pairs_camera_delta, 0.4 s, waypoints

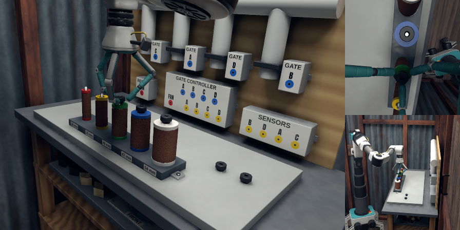R -135 -15 701, -8 94 33, -92 6 -39, 33, tips 0 -23 167, 20 11 167, -20 11 167. Base. Camera 1196, 7 -94 -32

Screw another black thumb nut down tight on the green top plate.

position x=+0 y=+0 z=+0 rotation rx=+4.7 ry=-57.8 rz=-19.8 grip=+1 thumb thumb_x=+0 thumb_y=+0 thumb_z=+0 index index_x=+0 index_y=+0 index_z=+0 middle middle_x=+1 middle_y=+0 middle_z=+0 | base forward=+0 left=+0 turn_left=+0.0
